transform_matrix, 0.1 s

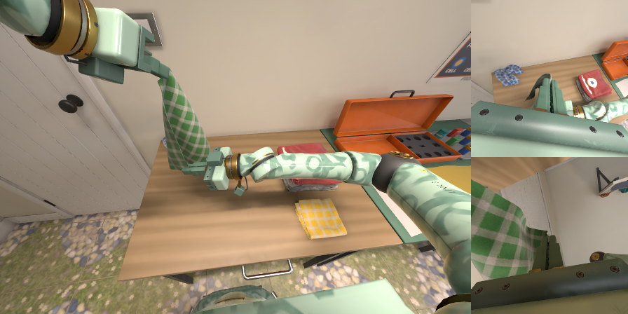R 439 84 997, 26 93 -25, -96 27 1, 2. L 482 84 1239, 69 -38 -61, -48 -87 0, 2. Base. Head -8 48. Camera 154 -11 1346, 66 -9 -74, -14 -99 0
right matrix: -0.079 -0.963 0.259 0.439 -0.235 0.270 0.934 0.084 -0.969 0.013 -0.247 0.997; gripper: 0.002
left matrix: 0.532 -0.485 0.695 0.482 -0.297 -0.875 -0.383 0.084 0.793 -0.003 -0.609 1.239; gripper: 0.002
base: 0.000 0.000 0.000
head: -0.139 0.837

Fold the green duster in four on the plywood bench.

right matrix: -0.083 -0.960 0.267 0.439 -0.242 0.279 0.929 0.078 -0.967 0.012 -0.256 0.997; gripper: 0.000
left matrix: 0.529 -0.492 0.691 0.481 -0.302 -0.870 -0.389 0.086 0.793 -0.003 -0.609 1.237; gripper: 0.000
